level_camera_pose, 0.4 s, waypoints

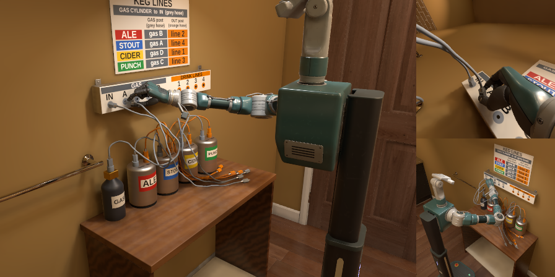R -287 273 1247, -93 35 -3, -29 -82 -50, 5, tips 17 33 124, 16 61 125, 6 45 62, -10 43 56, -22 42 51. Base. Camera 727, 0 32 95, 100 -1 0
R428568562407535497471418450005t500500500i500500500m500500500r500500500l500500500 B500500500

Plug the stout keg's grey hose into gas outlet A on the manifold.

R426569563406535497471418450000t501521492i503481493m500500499
